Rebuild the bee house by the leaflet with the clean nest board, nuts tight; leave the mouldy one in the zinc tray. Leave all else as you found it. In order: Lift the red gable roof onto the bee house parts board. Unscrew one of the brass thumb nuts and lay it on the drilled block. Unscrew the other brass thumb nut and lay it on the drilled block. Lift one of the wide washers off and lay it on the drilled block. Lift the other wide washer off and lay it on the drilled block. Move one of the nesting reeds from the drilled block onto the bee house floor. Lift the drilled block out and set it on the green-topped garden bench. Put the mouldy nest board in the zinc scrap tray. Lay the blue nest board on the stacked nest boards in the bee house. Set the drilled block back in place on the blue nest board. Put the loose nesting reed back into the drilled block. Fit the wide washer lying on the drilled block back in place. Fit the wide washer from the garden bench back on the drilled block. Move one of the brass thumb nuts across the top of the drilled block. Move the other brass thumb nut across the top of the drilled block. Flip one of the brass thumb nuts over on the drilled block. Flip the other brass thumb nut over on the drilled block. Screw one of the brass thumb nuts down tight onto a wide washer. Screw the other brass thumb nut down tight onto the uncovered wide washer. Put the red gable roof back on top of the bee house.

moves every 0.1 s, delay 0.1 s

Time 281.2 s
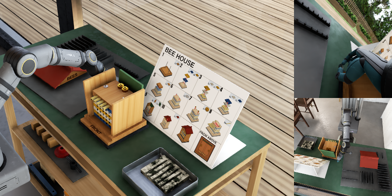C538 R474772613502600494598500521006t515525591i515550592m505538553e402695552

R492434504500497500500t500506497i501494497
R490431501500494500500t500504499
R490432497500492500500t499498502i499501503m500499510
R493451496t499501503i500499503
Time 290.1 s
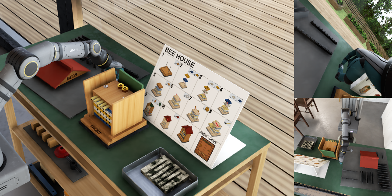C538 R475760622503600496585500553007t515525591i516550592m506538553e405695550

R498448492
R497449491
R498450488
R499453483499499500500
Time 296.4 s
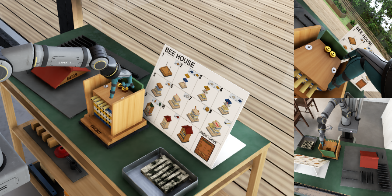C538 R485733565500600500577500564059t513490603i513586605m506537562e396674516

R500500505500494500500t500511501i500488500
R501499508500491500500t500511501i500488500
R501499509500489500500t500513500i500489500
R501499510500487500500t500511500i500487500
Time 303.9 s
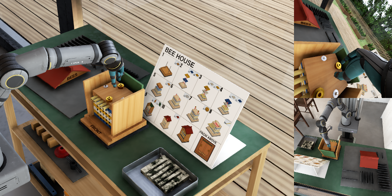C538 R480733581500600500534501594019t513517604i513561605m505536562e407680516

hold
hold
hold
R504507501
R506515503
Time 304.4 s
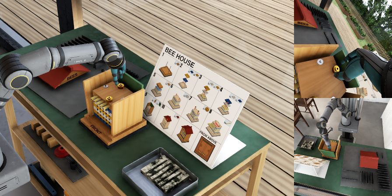C538 R481733583500600500534500594019t513517604i513561605m505536562e408681517

R506520504
R503519502
R501512500
hold
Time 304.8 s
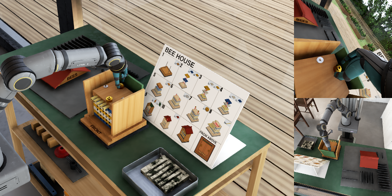C538 R483739584500600500534500594019t513517604i513561605m505536562e410683518

hold
Rt500503500i500497500
Rt500505500i500495500
hold
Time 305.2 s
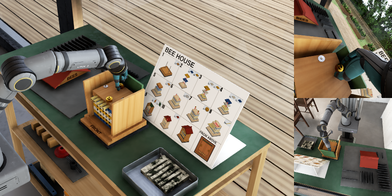C538 R483740584500600500534500594017t513518604i513560605m505536562e411683518

Rt500504500i500495500
Rt500504500i500495500
Rt500504500i500499500
Rt500505499i500494499
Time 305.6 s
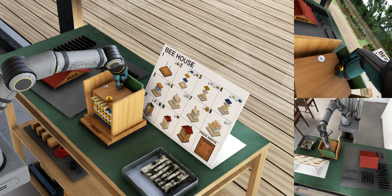C538 R483740584500600500534500594012t513522605i513556606m505536562e411683518

Rt501510497i502489496m500500498
Rt501515495i502483494m500500497
hold
Rt501517495i502485495m500500497
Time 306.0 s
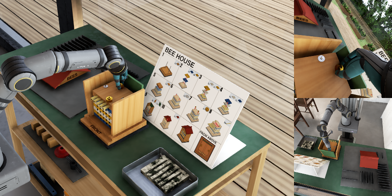C538 R483740584500600500534500594009t513523604i513554605m505536560e411683518

Rm500500497
hold
hold
R496494498t502516495m500500497
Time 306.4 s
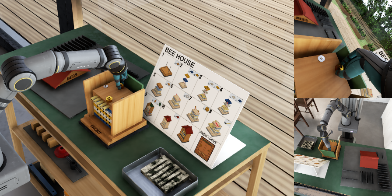C538 R483740584500600500534500594009t512523604i513554605m505536557e411683518

R490489494
R479489488
R470493483
R464498479m500501499
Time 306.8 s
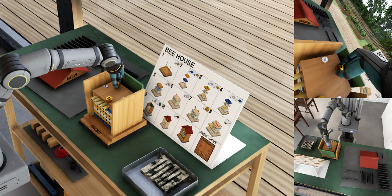C538 R478737582500600500534500594009t512524604i513554605m506536554e407681516

R463500478
R468502481
R476504486
R487507492
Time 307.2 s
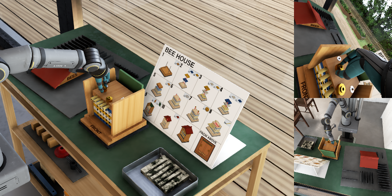C538 R466737575501600500534499594010t512524604i513554605m506537554e395673512

R495508497
R499507499
Rt502512497i502489497m500500499
R500501500t501504499i501496499m500500499
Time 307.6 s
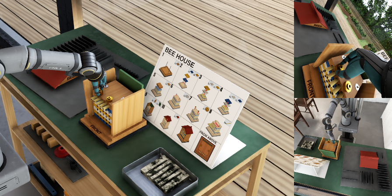C538 R464740573500600500534500594010t512524604i513554605m506537553e392672512

Rt500499500i500501500m500500501
Rt500499500m500500501
Rt500498500i500501500
Rt500498500i500502500
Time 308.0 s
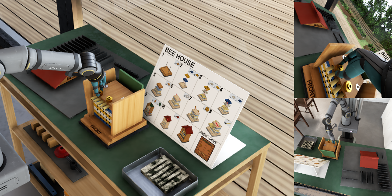C538 R463740573500600500534500594013t512521604i513557605m506537554e392672512

Rt500495500i500505500m500500501
Rm500499504
Ri500504500m500499506
Rm500499506
R501498500t501499500m500500505
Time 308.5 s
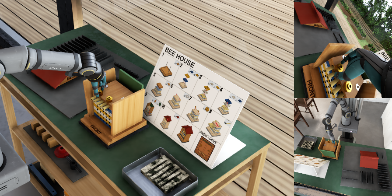C538 R463740573500600500534500594019t512517604i513561605m506536558e392672512

R501488500i500501500
R501477500
R502468500
R502468500
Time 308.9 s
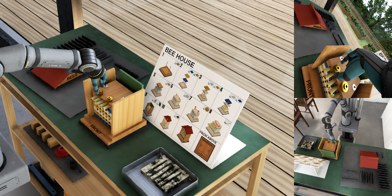C538 R464735573500600500534500594020t513517604i513562605m506536562e391671512

R502478500
R502489500
hold
hold
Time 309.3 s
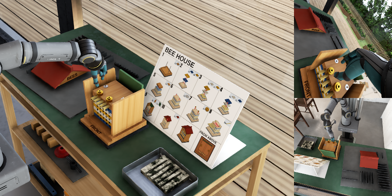C538 R464728573500600500534500594020t513517604i513563605m506536562e389671512

hold
B499500500
B492500500
B478500500
B461499500
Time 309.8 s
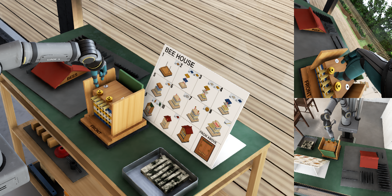C538 R463729573500600500534500594020t513517604i513563605m506536562e389671512

B448499499
B441499499
B440499499
R500500500 B444499500
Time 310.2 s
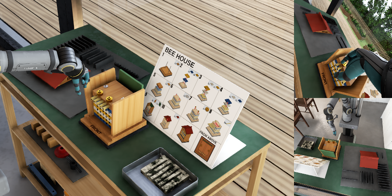C538 R447728559500600500534500594020t513517604i513563605m506536562e374671499

B453499500
B466499500
B482500500
hold
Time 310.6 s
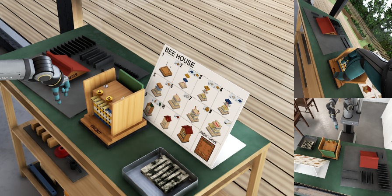C538 R433728547500600500534500594020t513517604i513563605m506536562e360671487

hold
hold
hold
hold
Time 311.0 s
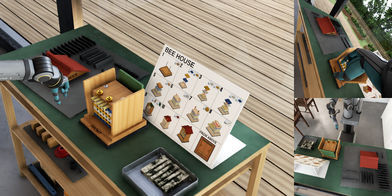C538 R433728547500600500534500594020t513517604i513563605m506536562e358671486

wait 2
R501500501501501500500
R504501505503505500500
R508503511506512501500
R513504518510519502500
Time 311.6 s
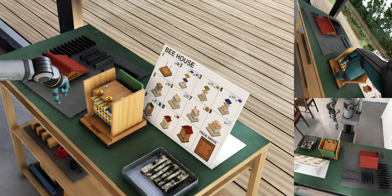C538 R434728548500600501536499593020t513517604i513563605m506536562e358671486

R518505524515527503500
R522505528521534504500
R526504529526540506500
R529503527531544507500
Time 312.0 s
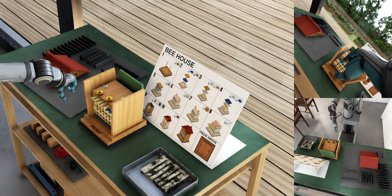C538 R439730556499599517561487578021t513516604i513563605m506536562e360671487

R531501522535547507500
R530501515538549507500
R528500506541550506500e506503506
R525499496542548505500e506503507
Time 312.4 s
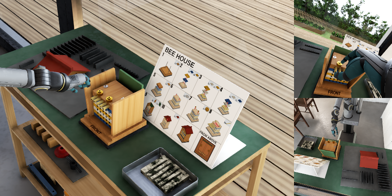C538 R450730566510584553593473526021t513516604i513563605m506536562e362672489

R519496488543545501500e505503509
R514496480541541499500e505503508
R508497475537537496500
R503497473533532495500
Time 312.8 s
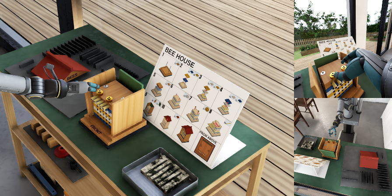C538 R458728563543552574590481461021t513516604i513563605m506536562e364673492

R498497474528527494500
R496496478522521493500
R496497483516515494500
R497498489510509496500
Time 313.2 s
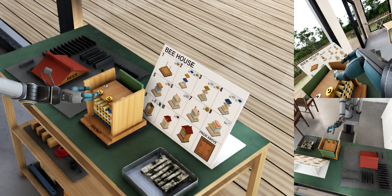C538 R459726554570522568570496429021t513516604i513563605m506536562e365674493

hold
hold
hold
R502502501t500499500i500501500
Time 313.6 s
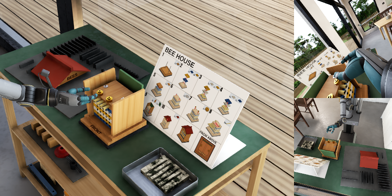C538 R458725551576514564564500423021t513516604i513563605m506536562e366674494

R507513504
R513525509
R517535513
R517536513
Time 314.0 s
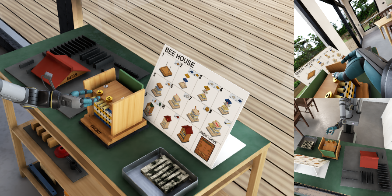C538 R461730553576514564564500423022t513516604i513563605m506536562e370677495

R511526509
hold
hold
hold
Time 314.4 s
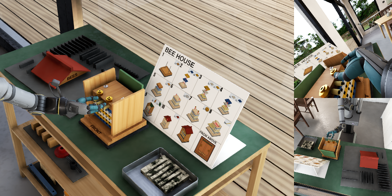C538 R465739556576514564564500423022t513516604i513563605m506536562e378684498

hold
R506502506
R511505511
R515507514
R514506513
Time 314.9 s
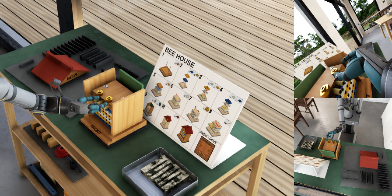C538 R466739558576514564564500423022t513516604i513563605m506536562e380685499

R512504511
R510503509
R507502505
hold
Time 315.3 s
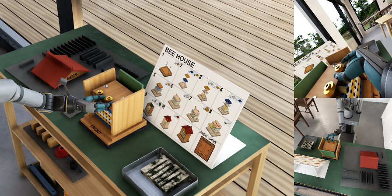C538 R471741562576514564564500423022t513516604i513563605m506536562e383689502

R501500500
Rt500503500i500497500
Rt500505500i500495500
hold
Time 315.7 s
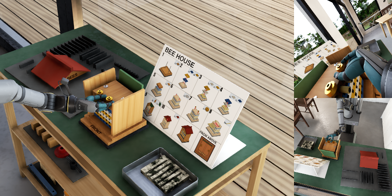C538 R471742563576514564564500423020t513517604i513562605m506536562e383690502

Rt500504500i500495500
Rt500504500i500495500
Ri500495500
Rt500504500i500495500
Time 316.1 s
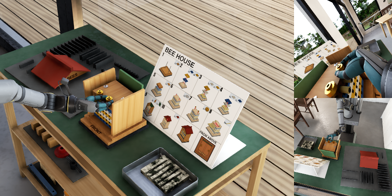C538 R471742563576514564564500423012t513522604i513557605m506536562e383690502

Rt500501499i500497499
Rt500508498i501492498m500500499
Rt501514496i502487495m500500497
Rt501516495i502485495
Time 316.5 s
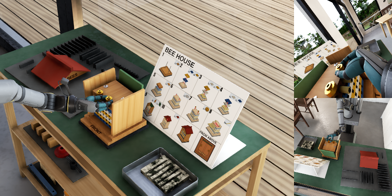C538 R471742563576514564564500423010t513523604i513554605m506537562e383690502

Rt501516495i502485495m500500497
Rm500500497
hold
Rm500500497
hold
R500498500499500499500
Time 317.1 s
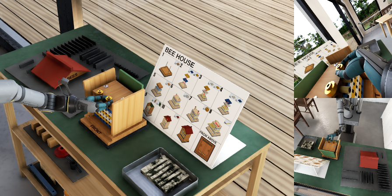C538 R471742563576514564564500423009t513524604i513554605m506537556e383690502

R500490500498500498500m500500498
R500481500495499496500
R501480500487497489500
R501485500478496481500m500501498
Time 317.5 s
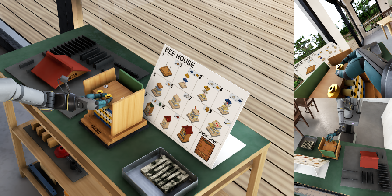C538 R471738563576514564565495424009t513524604i513554605m506537554e382689502

R501491500471495474500
R500493500469494471500
R500493499468494470500
R500495499467494470500
